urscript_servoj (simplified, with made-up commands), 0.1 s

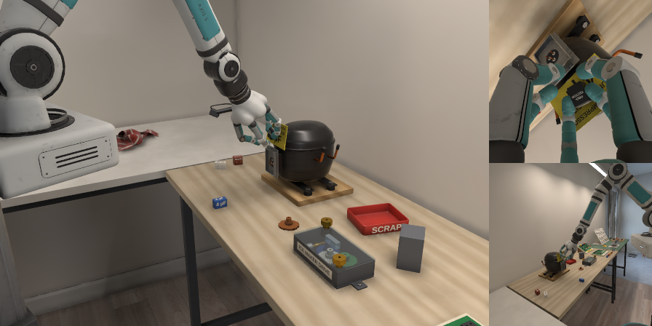R joints 0 33 118 8 -6 19, 659 -4 179, 57 -2 -82, 73 -46 51, 34, tips 0 -24 146, 24 -8 146, 18 19 146, -17 19 146, -23 -8 146. Torso joints 831. Base. Camera -208 -804 550, 65 67 -36, 71 -71 -3
servoj([0.0023, 0.5780, 2.0601, 0.1328, -0.1033, 0.3399])
rq_move(200)
set_thumb([0.000, -0.024, 0.146])
set_index([0.024, -0.008, 0.146])
set_middle([0.018, 0.019, 0.146])
set_ring([-0.017, 0.019, 0.146])
set_little([-0.023, -0.008, 0.146])
set_torso([0.831])
set_base([0.000, 0.000, 0.0000])

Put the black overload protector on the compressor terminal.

servoj([-0.0207, 0.5832, 2.0933, 0.3584, -0.2125, 0.1267])
rq_move(203)
set_middle([0.014, 0.020, 0.146])
set_ring([-0.014, 0.019, 0.145])
set_base([0.000, 0.000, 0.0001])
